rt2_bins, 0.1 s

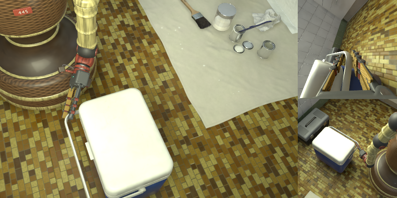R 461 54 259, 78 -51 -37, -54 -26 -80, 33. Camera 1048 61 1340, -44 26 -86, 36 93 9

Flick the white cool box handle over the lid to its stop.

0 128 129 122 136 129 125 192
